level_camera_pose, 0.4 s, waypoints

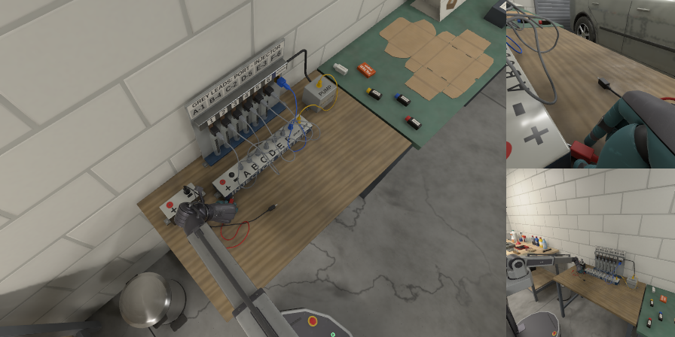R -112 1155 390, 11 84 53, 98 1 -21, 5, tips 15 31 122, 16 64 123, 7 36 87, -9 32 78, -18 32 70. Base. Camera 1949, -2 90 43, 100 2 0
R472789347511584553598501479005t500500500i500500500m500500500r500500500l500500500 B500500500

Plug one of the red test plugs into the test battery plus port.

R472789347511584553598501479000t500506500r500500499l501500500
